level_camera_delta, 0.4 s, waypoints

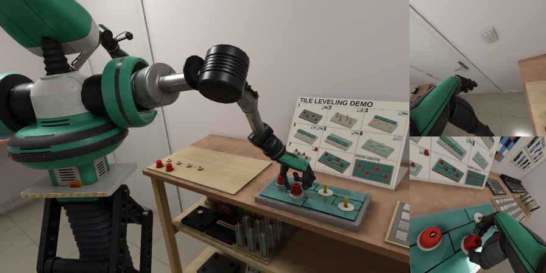R 237 494 815, 1 100 0, 100 -1 -7, 34, tips 15 22 124, 24 71 125, 7 72 125, -10 40 62, -21 40 57. L -380 118 1343, 0 100 0, -18 0 -98, 96, tips 15 12 123, 21 -106 124, 4 -106 125, -13 -107 122, -28 -104 102. Base. Camera 1412, -4 33 94, 99 13 0

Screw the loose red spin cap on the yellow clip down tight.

R502499501501392500499t500500500m500500500r500500503l500500501 L499499499500500500500 B500500501
